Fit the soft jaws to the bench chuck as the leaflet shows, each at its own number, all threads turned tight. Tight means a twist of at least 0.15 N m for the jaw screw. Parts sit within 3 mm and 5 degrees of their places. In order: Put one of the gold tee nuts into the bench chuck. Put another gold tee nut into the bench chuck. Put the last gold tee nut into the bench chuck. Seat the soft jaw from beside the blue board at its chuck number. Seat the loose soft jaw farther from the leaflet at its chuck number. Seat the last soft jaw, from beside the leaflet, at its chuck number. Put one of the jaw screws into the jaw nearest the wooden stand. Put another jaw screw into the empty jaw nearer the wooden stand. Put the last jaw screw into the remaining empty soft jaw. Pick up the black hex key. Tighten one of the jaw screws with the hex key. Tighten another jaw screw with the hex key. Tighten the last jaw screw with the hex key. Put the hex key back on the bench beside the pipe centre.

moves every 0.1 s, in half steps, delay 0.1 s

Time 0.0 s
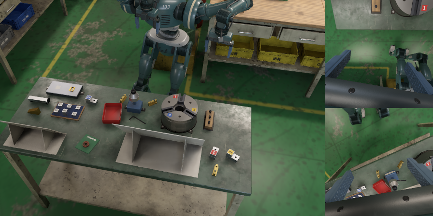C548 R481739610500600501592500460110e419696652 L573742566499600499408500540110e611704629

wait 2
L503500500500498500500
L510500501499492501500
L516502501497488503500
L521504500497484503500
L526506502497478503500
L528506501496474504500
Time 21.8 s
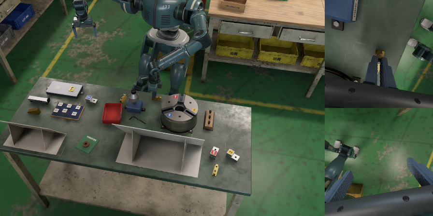C548 R380781654500600500401500487110e373738728 L491820561500600500515500599007e554733584

L548428492500432500500e549450515
L570416488500426497500
L583414486500428497500e583466524
L587418485501432499500e589484527
L591422483500432500500e584482533
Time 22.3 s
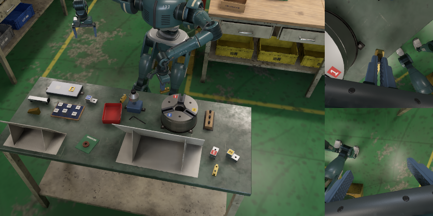C548 R380781654500600500401500487110e373738728 L505801559500600500458500591007e569723588

L593428484500428497500e575476539
L590440484500422497500e571496535
L580456486500418500500e561510528
L553480489500430500500
L525498496500448497500
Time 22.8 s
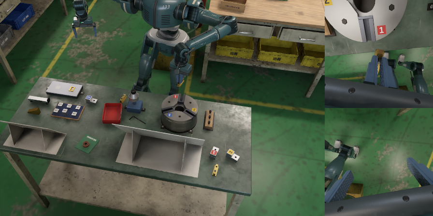C548 R380781654500600500401500487110e373738728 L528784555499600500410499543007e590721597

L507504498500470497500
hold
hold
hold
L500516503
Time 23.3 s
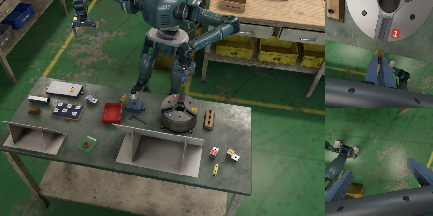C548 R380781654500600500401500487110e373738728 L532784555500600500402500519007e592721598

L503534506
L505552507501500501500
L503558506
L501554501499498501500e503528494
L500544494499498501500e503530494
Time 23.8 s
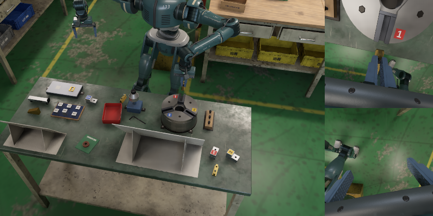C548 R380781654500600500401500487110e373738728 L532794556500600500402500519007e593725597

L498526487e495516493
L496508483
L495498485
L497498486
hold
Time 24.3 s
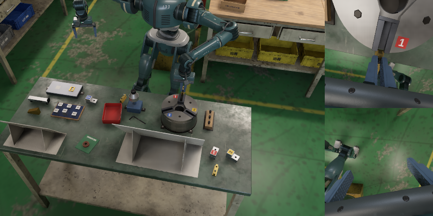C548 R380781654500600500401500487110e373738728 L532800553499600500402499518007e591729595

hold
L500500500
hold
L498500496
L496500480
L492500461
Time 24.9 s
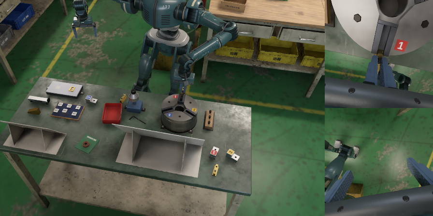C548 R380781654500600500401500487110e373738728 L531800551499600500402499518007e590729595

L489500447
L487500445
L491500459
L495502476
L497502489
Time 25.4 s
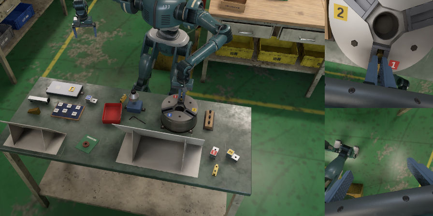C548 R380781654500600500401500487110e373738728 L529800539500600500402500518007e582730590

hold
L500502497
hold
L500502497500500500511
hold
hold
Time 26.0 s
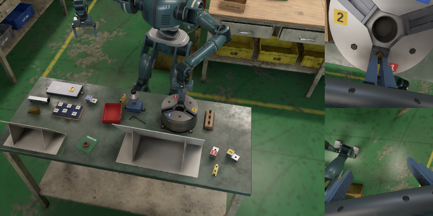C548 R380781654500600500401500487110e373738728 L529800538500600500402500518011e581730590

hold
hold
hold
L500482500
L500464500e503482506
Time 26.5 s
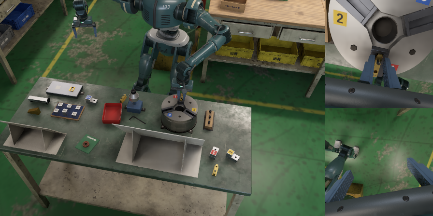C548 R380781654500600500401500487110e373738728 L529800538500600500402500518018e581730590

L500454500e500476506
L500458500
L500476500
L500492500
hold
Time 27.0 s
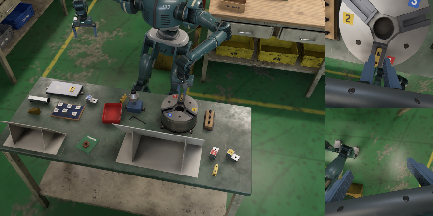C548 R380781654500600500401500487110e373738728 L529791538500600500402500518018e581726591

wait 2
B502503500
B505508499
B508512499
B510516499
B512519499
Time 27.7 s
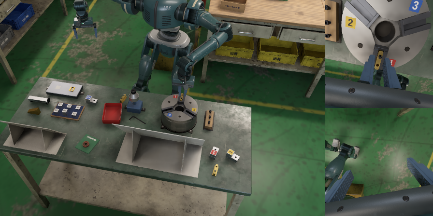C548 R382781652500600500401500488110e375738726 L530791535500600500402500518018e583726588

B514522498
B516525498
B518528497
B519531497
B521534497
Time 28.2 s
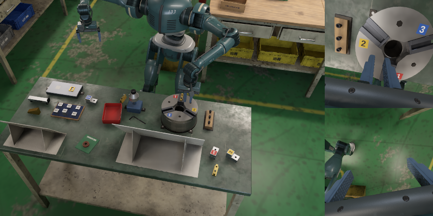C548 R390781640500600500401500488110e383738715 L537790523500600500402500519018e590726575

B522535497
B523537497
B524538497
B524538497
B525539497
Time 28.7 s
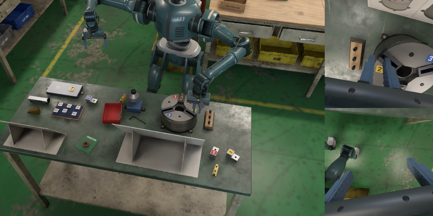C548 R402781623500600500401500489110e396738697 L548791504500600500402500520018e601726556

B525539497
B525539497
B523537497
B523536497
B522534497
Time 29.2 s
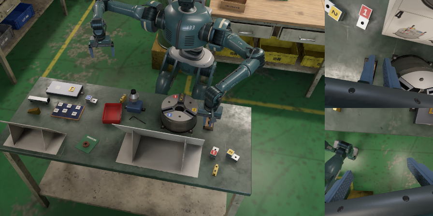C548 R415781604500600500400500490110e410738678 L560791483500600500402500521018e613726534

B521533497
B519531497
B517528498
B515524498
B513521498
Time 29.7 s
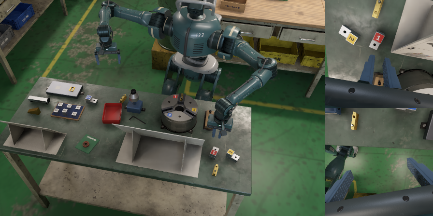C548 R425781588500600500400500492110e421738662 L569791466500600500403500522018e623726516

B511518498
B509514499
B507510500
B504506500
hold
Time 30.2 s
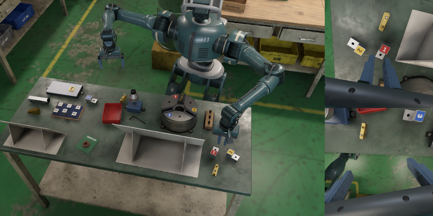C548 R430781579500600500400500492110e426738654 L574791457500600500403499523018e628726507

hold
hold
hold
hold
R508514494500512500460 L495518482500502500508
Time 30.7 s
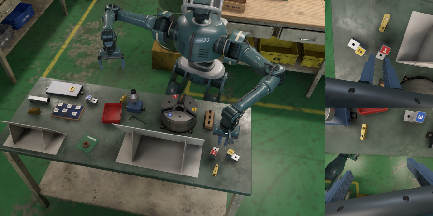C548 R431781579500600500400500492110e427738654 L574791456500600500403500523018e628726506

R516532485500526500460 L485540460500504500500
R531560472500534500460 L476570435500506500500
R545584460500538500460e488494454 L471588419500506500500
R550600454500538500460 L477584433500506500500
R547602457499538499460 L484564458
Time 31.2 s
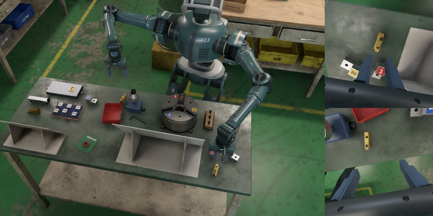C548 R439796572500600501402500518077e425736648 L569806442500600500404500527026e615735501

R535580470497534500460e491508451 L492536479
R522554482499528499462
R510528492499516499500
L500498500500502500500
hold
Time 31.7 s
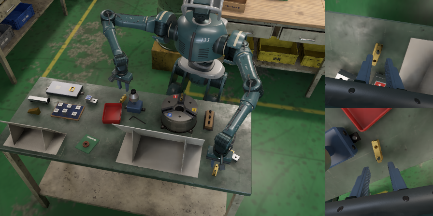C548 R445812567500600500409500541032e423737636 L567812438500600500404500528026e606742500

hold
R498510496
R497522494
R497534494
R497542494500502500500
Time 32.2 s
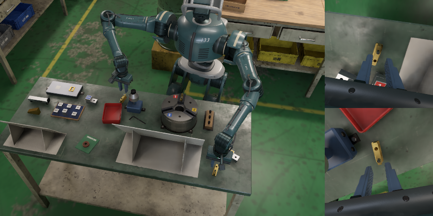C548 R445815566500600500409500541025e423737635 L567812438500600500404500529026e606742500

R497540497
R499532499
R500518500
hold
hold
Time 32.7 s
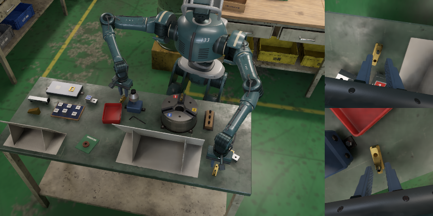C548 R444823565500600500409500542025e422739632 L567812438500600500404500529026e606742500

R500500500500500500475
hold
hold
hold
hold
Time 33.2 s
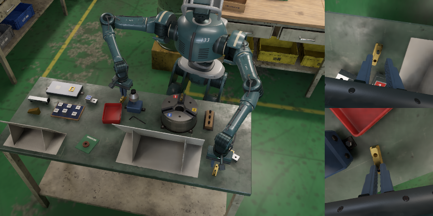C548 R444823565500600500409500542007e422739632 L567812438500600500404500529026e606742500

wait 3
R500484500
R500464500
R500436500
R503412500
R507394495500508500500
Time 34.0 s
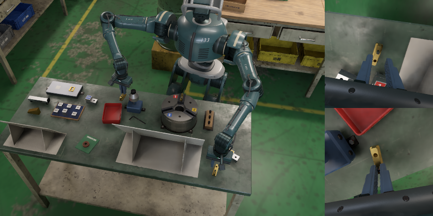C548 R444816565500600500409500542007e423738634 L567812438500600500404500529026e606742500

R512386490500516500500
R527386476500522500500
R543394461500524500500e506448449
R560412443500526500500e512438424
R570430432500528500500
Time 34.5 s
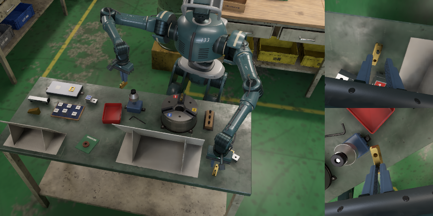C548 R450787560500600500416500555007e424730631 L567812438500600500404500529026e606742500

R580454424501528499500
R588472418499526499500
R591490415499526499500
R591500412499528499500e554468390
R589512414499528499500
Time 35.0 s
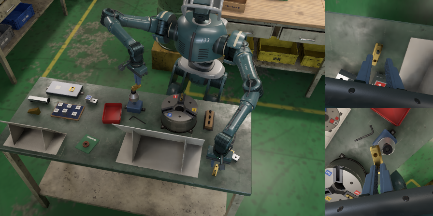C548 R472775540500600500432500574007e432717604 L567812438500600500404500529026e606742500

R588524415500528500500
R584536420500532500500
R574540427499534499500
R551538449497530500500
R526530472497524500500
